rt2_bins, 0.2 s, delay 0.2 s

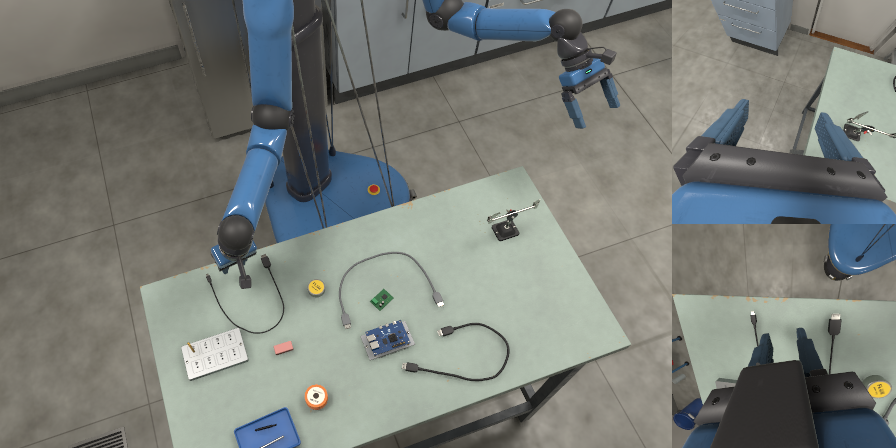R 245 -575 74, -26 -3 -97, 26 96 -10, 36. L 678 253 259, 72 -13 -68, -26 -96 -9, 94. Base. Camera 933 -873 1463, -36 34 -87, 72 69 -3

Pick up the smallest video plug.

0 119 117 125 137 135 121 158 128 128 128 128 128 128 0 128 128 128
